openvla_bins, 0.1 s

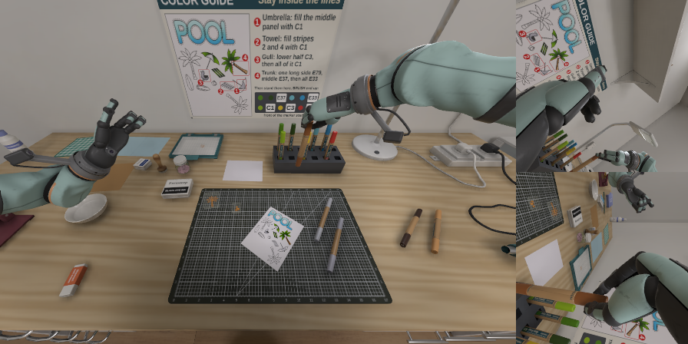R 126 -112 415, -9 10 99, -100 -2 -9, 2, tips 14 30 104, 13 51 106, 6 38 53. L -239 -84 322, 86 -17 -48, -18 78 -60, 0, tips 55 -80 67, 19 -57 83, 5 -59 87. Base. Head 0 23. Camera 432, 0 -72 -69

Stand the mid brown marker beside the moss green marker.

127 125 128 129 130 134 0 128 126 130 128 130 130 128 128 128 128 128 128 128 128 128 0 128 128 128 128 128 128 128 128 128 128 128 128 128 128
